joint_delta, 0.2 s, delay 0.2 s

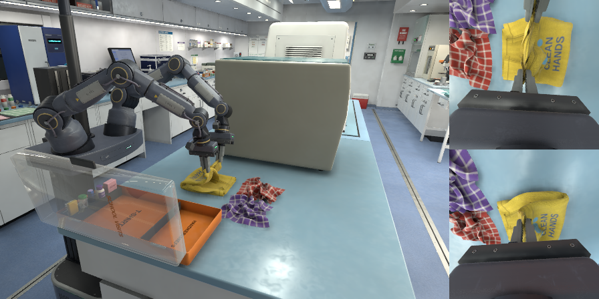R joints -26 69 -16 59 1 53 108, 613 14 102, 7 12 -99, -100 0 -7, 6. L joints 0 59 -3 66 3 51 -95, 621 131 103, 6 -35 -94, -100 1 -7, 5. Torso joints 595. Base. Camera 1077 -946 579, -35 87 -34, 93 38 2

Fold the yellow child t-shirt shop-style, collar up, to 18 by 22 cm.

R554627510329510565481501 L521631500338497559502501 B500500500
